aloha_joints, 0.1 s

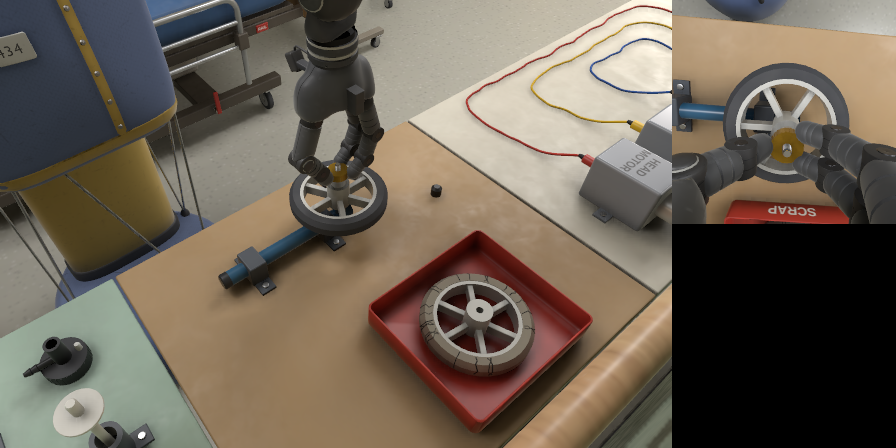R joints 120 1 -102 102 -72 26 104, 607 222 884, 0 0 -100, 2 100 0, 18, tips 0 -21 175, 15 19 177, -15 19 177. Torso joints 456. Camera 1031 -122 1384, -52 41 -75, 64 76 -2
[2.092, 0.010, -1.776, 1.786, -1.256, 0.462, 1.813, 0.12, 0.000, -0.021, 0.175, 0.015, 0.019, 0.177, -0.015, 0.019, 0.177, 0.456]

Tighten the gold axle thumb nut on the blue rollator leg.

[2.052, 0.011, -1.735, 1.776, -1.317, 0.439, 2.241, 0.02, 0.000, -0.004, 0.169, 0.015, 0.006, 0.173, -0.015, 0.008, 0.173, 0.457]
